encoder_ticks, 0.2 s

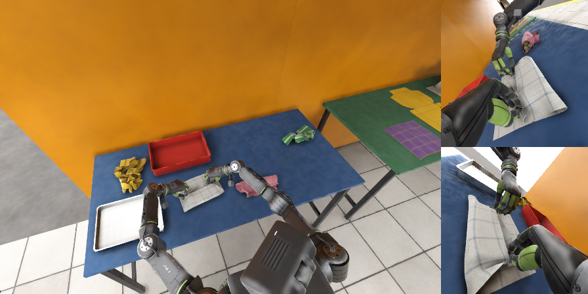R joints 64 1 -44 39 78 -55 -50, 656 51 825, 11 25 -96, 42 87 27, 4, tips 15 40 124, 22 59 126, 3 59 126, -13 62 123, -28 82 111. L joints 72 34 -73 41 125 -68 -80, 623 221 825, 6 -23 -97, -27 93 -24, 7, tips 15 -36 124, 21 -58 126, 4 -60 125, -14 -65 124, -30 -65 111. Torso joints 352. Base. Camera -25 188 1909, 64 -19 -74, -30 -95 -2
2777,2058,1544,2491,2932,1424,1474,4,15,40,124,22,59,126,3,59,126,-13,62,123,-28,82,111,2866,2431,1222,2519,3470,1270,1133,7,15,-36,124,21,-58,126,4,-60,125,-14,-65,124,-30,-65,111,352,0,0,2048

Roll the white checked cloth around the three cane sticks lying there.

2776,2060,1542,2497,2930,1423,1479,44,15,13,123,21,76,125,4,73,125,-13,73,123,-28,81,110,2865,2431,1222,2522,3469,1273,1134,48,15,-14,124,20,-82,124,4,-75,124,-12,-74,122,-28,-75,110,352,0,0,2048
